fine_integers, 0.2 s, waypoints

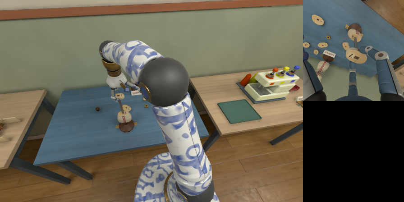R 503 232 313, 5 3 -100, 0 100 3, 95, tips 0 -111 127, 24 11 148, -26 11 149. Base. Camera 17 139 802, 65 -10 -76, -15 -99 0
50262,23181,31268,-56,30898,452,9486,0,-11135,12660,2446,1093,14820,-2571,1145,14897,0,0,0

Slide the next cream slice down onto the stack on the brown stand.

50283,23229,30208,-79,30998,334,8013,0,-11120,12672,1305,966,14504,-1424,1017,14613,-23,-79,0
